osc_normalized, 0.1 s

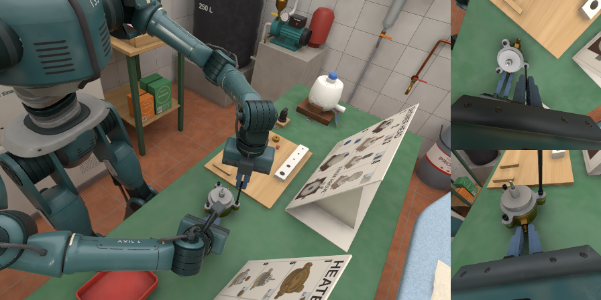R 495 -10 18, -11 79 -60, 99 13 0, 11. L 529 58 130, 1 0 -100, 97 25 1, 4. Base. Camera 640 -383 652, -26 68 -68, 88 46 12

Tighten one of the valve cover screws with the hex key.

[0.000, 0.000, 0.000, 0.000, 0.000, 0.000, 1.00, 0.000, -0.001, -0.002, 0.000, 0.000, 0.000, 1.00, 0.000, 0.000, 0.000]
